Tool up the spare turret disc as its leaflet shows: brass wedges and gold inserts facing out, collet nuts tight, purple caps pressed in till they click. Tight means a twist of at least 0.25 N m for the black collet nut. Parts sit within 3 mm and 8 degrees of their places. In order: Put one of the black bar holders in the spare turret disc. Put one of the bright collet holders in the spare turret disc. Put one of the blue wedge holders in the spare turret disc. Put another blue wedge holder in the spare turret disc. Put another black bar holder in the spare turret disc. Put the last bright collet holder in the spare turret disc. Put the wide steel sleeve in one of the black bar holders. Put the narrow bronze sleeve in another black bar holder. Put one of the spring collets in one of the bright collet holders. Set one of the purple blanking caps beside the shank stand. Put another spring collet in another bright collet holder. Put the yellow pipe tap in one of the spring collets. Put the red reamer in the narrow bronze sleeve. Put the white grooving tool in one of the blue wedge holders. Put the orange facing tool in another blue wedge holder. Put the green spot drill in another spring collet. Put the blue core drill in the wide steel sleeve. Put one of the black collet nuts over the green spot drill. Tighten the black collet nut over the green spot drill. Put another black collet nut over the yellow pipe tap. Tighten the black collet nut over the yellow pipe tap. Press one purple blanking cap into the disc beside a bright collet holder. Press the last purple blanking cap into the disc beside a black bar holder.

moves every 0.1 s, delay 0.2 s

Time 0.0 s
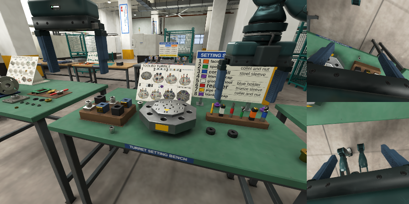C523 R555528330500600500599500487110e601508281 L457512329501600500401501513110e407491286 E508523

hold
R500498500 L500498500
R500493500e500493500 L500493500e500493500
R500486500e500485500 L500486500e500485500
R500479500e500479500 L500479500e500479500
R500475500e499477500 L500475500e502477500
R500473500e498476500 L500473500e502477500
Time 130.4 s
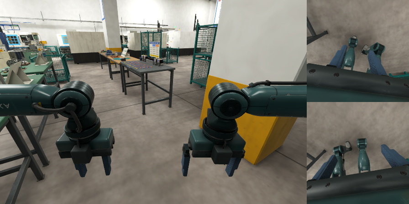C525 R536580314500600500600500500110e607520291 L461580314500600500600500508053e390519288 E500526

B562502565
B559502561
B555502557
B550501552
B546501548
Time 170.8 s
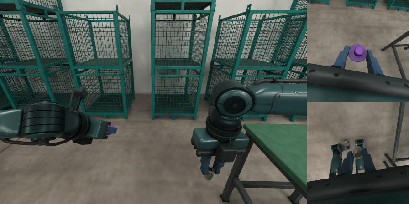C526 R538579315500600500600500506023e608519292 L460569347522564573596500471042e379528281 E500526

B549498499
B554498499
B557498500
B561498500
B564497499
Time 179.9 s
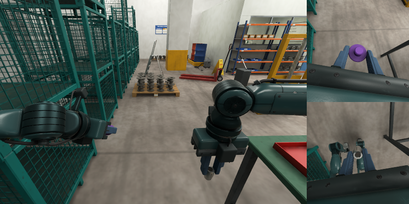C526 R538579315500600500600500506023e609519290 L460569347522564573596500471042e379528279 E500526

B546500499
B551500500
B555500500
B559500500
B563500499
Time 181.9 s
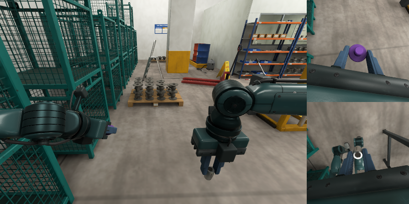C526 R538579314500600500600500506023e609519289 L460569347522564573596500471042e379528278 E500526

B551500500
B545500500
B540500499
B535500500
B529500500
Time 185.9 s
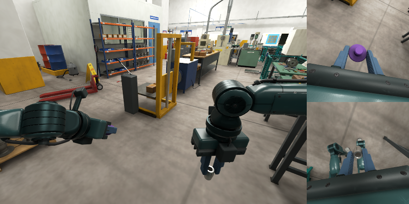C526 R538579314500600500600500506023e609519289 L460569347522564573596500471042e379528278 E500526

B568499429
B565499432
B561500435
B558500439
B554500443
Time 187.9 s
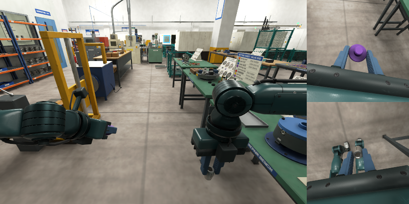C526 R538579315500600500600500506023e608519290 L460569347522564573596500471042e379528279 E500526

B520500500
B527500501
B533500500
B538500500
B543500500
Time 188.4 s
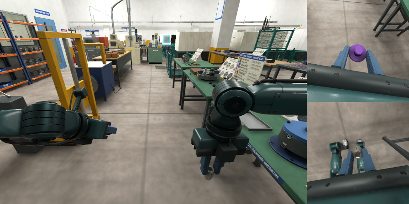C526 R538579315500600500600500506023e609519290 L460569347522564573596500471042e379528279 E500526

B548500500
B553501500
B558501501
B562500501
B565500500
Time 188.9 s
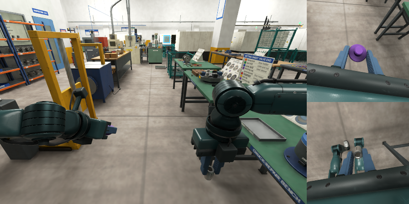C526 R538579314500600500600500506023e608519290 L460569347522564573596500471042e379528279 E500526

B567500500
B570500500
B572500500
B574501500
B575501501
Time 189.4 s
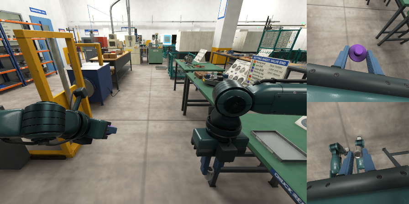C526 R538579314500600500600500506023e609519290 L460569347522564573596500471042e379528278 E500526

B576500501
B576500500
B575500500
B574500500
B572500501
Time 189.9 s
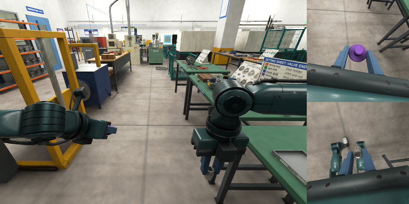C526 R538579314500600500600500506023e608519289 L460569347522564573596500471042e379528278 E500526

B570501501
B567501500
B564500500
B560500500
B556500500
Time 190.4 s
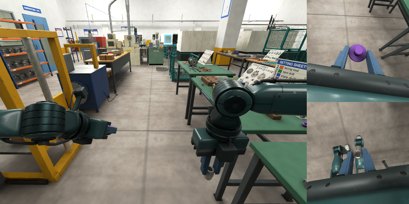C526 R538579314500600500600500506023e609519289 L460569347522564573596500471042e379528278 E500526

B552500500
B547500501
B542501501
B536501500
B531500500
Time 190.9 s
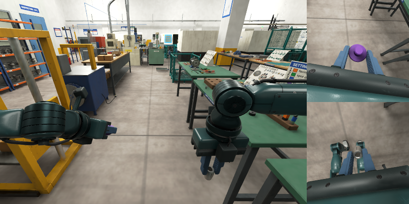C526 R538579314500600500600500506023e608519289 L460569347522564573596500471042e379528278 E500526

B525500500
B519500500
B512500500
B506500500
B503500500
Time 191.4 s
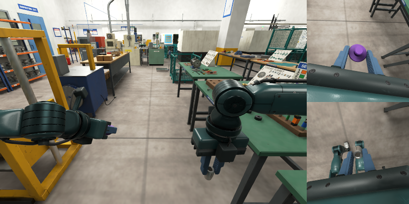C526 R538579314500600500600500506023e609519289 L460569347522564573596500471042e379528278 E500526

B506500500
B512500500
B520500500
B526500500
B532500500
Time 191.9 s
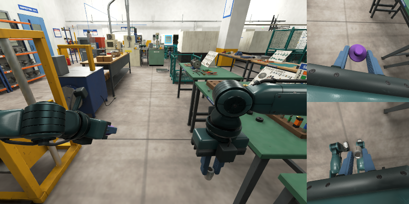C526 R538579315500600500600500506023e609519290 L460569347522564573596500471042e379528279 E500526

B537500500
B543500500
B548500500
B553500500
B557500500
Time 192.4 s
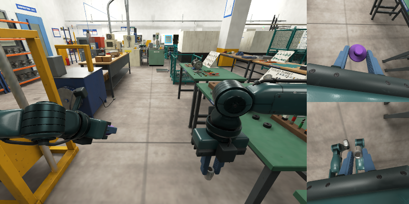C526 R538579314500600500600500506023e609519290 L460569347522564573596500471042e379528279 E500526

B560501500
B564501500
B567500500
B570500500
B572500500
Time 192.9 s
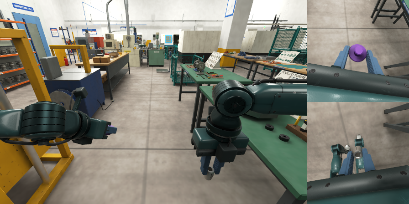C526 R538579314500600500600500506023e609519290 L460569347522564573596500471042e379528279 E500526

B574500500
B575500501
B576501501
B576501500
B575500500
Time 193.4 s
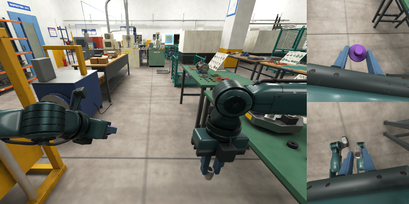C526 R538579314500600500600500506023e608519289 L460569347522564573596500471042e379528278 E500526

B574500500
B573500500
B571500500
B569500500
B566501500
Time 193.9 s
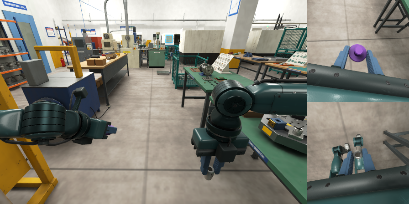C526 R538579314500600500600500506023e609519289 L460569347522564573596500471042e379528278 E500526

B562501500
B558500500
B554500500
B549500500
B544500500
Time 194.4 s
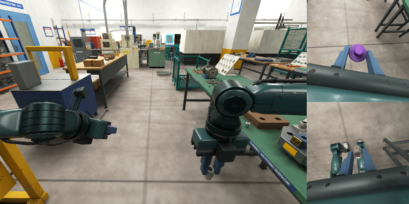C526 R538579314500600500600500506023e608519289 L460569347522564573596500471042e379528278 E500526

B539500500
B533500500
B527500500
B521500500
B516500500
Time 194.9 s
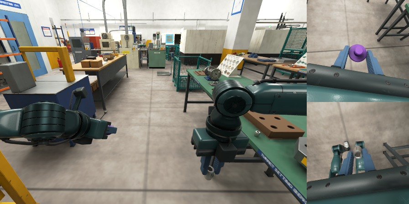C526 R538579314500600500600500506023e608519289 L460569347522564573596500471042e379528278 E500526

B509500500
hold
hold
hold
hold
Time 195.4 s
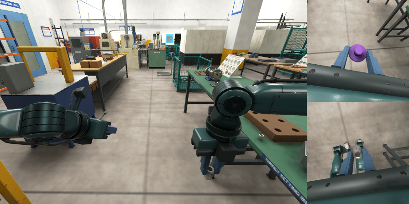C526 R538579314500600500600500506023e608519290 L460569347522564573596500471042e379528278 E500526

hold
hold
hold
B502500497
B507500491
B514500482
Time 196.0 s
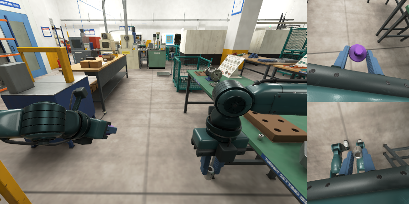C526 R538579314500600500600500506023e609519290 L460569347522564573596500471042e379528278 E500526

B522500473
B529500465
B535499457
B541499450
B546499443
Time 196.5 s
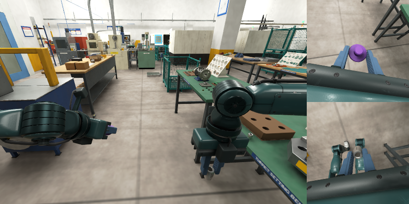C526 R538579314500600500600500506023e609519290 L460569347522564573596500471042e379528279 E500526

B551498437
B555497431
B559497426
B563497422
B565497419
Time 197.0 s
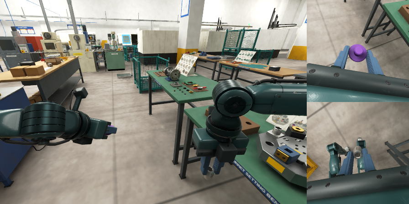C526 R538579314500600500600500506023e609519290 L460569347522564573596500471042e379528278 E500526

B567496417
B568496416
B568496415
B568496415
B567496416
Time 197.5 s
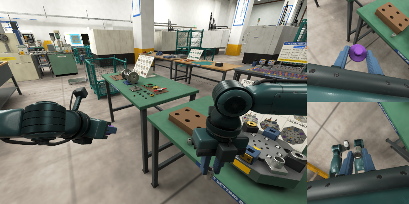C526 R538579314500600500600500506023e609519289 L460569347522564573596500471042e379528278 E500526

B565496419
B563497422
B560497426
B556498431
B551498436
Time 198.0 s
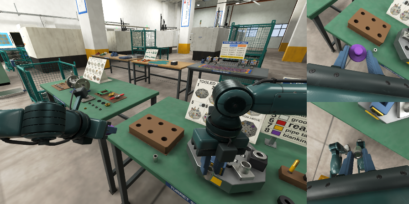C526 R538579314500600500600500506023e609519289 L460569347522564573596500471042e379528278 E500526

B546498442
B540499449
B535499457
B528500465
B522500473
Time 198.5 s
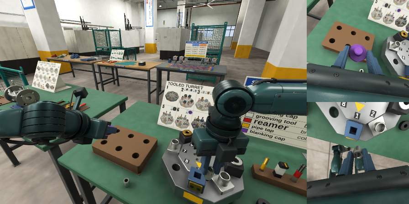C526 R538579314500600500600500506023e608519289 L460569347522564573596500471042e379528278 E500526

B515500481
B508500490
hold
hold
E498501
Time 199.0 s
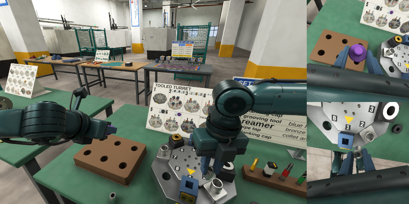C526 R538579314500600500600500506023e608519289 L460569347522564573596500471042e379528278 E500526

E481512
E453530
E427547
E418553
E433544
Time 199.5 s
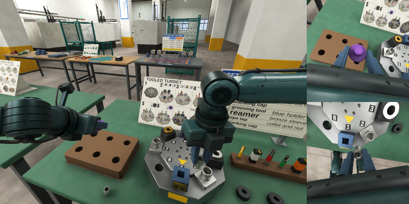C531 R525577320500600500598500521023e599517306 L444567340511564576599500486042e373526261 E492531

hold
hold
hold
hold
hold
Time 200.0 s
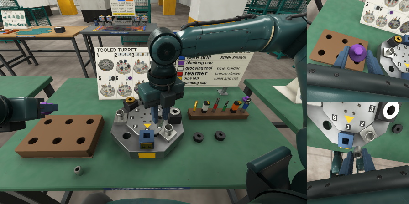C540 R504575325500600500590500543023e579515328 L420564326493564576600500509042e370524232 E478540

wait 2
R510507506500497500500 L494499498
R521515512500494500500 L485497496
R526519514499493500500 L471493494
R524517513499493500500 L458490491
R514510508500495500500 L448489488
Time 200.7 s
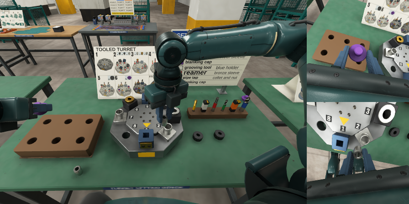C540 R511580329500600500587500549023e586520326 L414563324493564576600500509042e369525225 E478540

R505504503 L443488487
L445488487
L452489489
L466492492
L479495495
